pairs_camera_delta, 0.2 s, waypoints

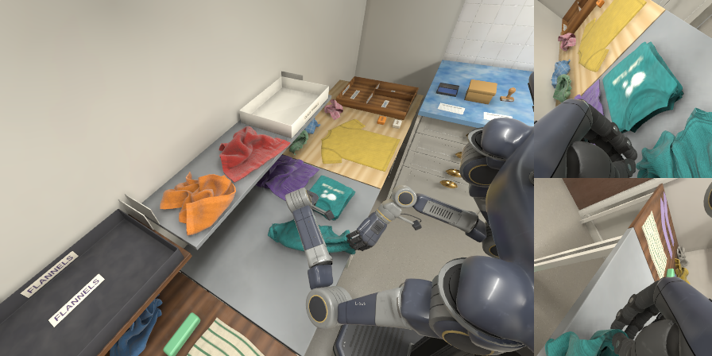R 327 235 963, -35 45 82, -51 64 -57, 0, tips 15 47 121, 22 59 125, 4 59 124, -13 55 122, -27 56 109. L 158 136 1032, -5 64 76, -50 65 -58, 0, tips 15 -43 124, 22 -53 126, 4 -51 125, -13 -52 122, -27 -53 109. Base. Camera 978, -8 -70 -71

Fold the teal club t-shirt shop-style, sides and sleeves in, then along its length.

R: position x=+0 y=+0 z=+0 grip=+1 thumb thumb_x=+1 thumb_y=+9 thumb_z=-4 index index_x=-2 index_y=-10 index_z=-3 middle middle_x=+0 middle_y=-2 middle_z=-1 ring ring_x=+0 ring_y=+1 ring_z=+0 little little_x=+0 little_y=+0 little_z=+0 | L: position x=+19 y=+7 z=+10 rotation rx=-0.6 ry=+0.5 rz=-1.1 grip=+9 thumb thumb_x=+0 thumb_y=+8 thumb_z=+1 index index_x=+0 index_y=-7 index_z=+0 middle middle_x=+0 middle_y=-6 middle_z=+0 ring ring_x=+0 ring_y=-5 ring_z=+0 little little_x=-2 little_y=-7 little_z=+0 | base forward=+0 left=+0 turn_left=+0.0
